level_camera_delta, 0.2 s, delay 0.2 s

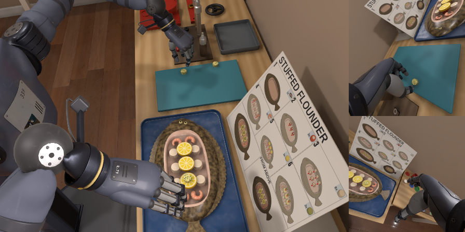R -107 514 226, 0 100 0, 100 0 0, 96, tips 15 -12 123, 21 106 124, 4 106 125, -13 107 122, -28 104 102. L -56 755 862, 0 100 0, -80 0 60, 19, tips 15 -23 124, 15 -70 126, 7 -44 74, -10 -40 66, -21 -39 59. Base. Camera 824, -9 78 62, 99 11 0

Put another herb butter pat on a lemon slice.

R500500500 L502534498500500499499t500500500i500500500m500500500l500500500
